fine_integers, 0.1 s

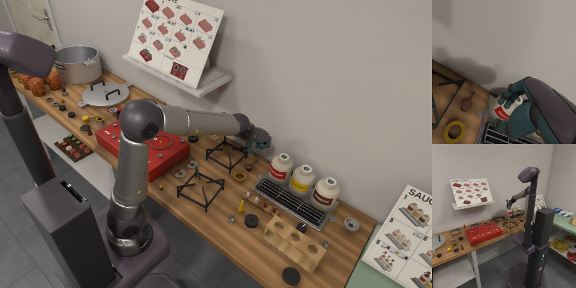R 583 -113 184, 11 -2 -99, 99 -12 12, 25, tips 15 27 125, 23 67 125, 6 67 125, -10 40 66, -21 39 60. Base. Camera -200 -519 942, 60 46 -65, 64 -77 5
58262,-11264,18404,22837,20218,1138,2502,1467,2693,12470,2333,6716,12536,621,6673,12512,-968,3997,6580,-2088,3870,5999,0,0,0

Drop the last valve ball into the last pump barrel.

55507,-5559,17955,23630,18803,1448,2500,1481,2674,12473,2331,6722,12534,619,6649,12574,-974,4017,6520,-2062,3862,6006,-1,-2,0
